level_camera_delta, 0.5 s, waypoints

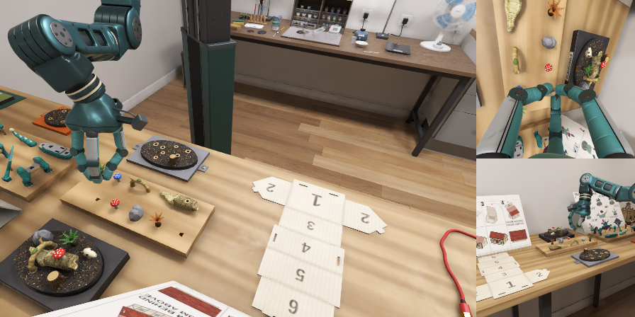R -261 376 362, -8 91 -41, -69 -35 -64, 8, tips 0 -14 153, 7 4 152, -12 7 153. Base. Camera 477, 3 66 75, 100 -5 0

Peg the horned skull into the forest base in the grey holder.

R537487545463393545492t500507497i495497497m507494496 B500500500
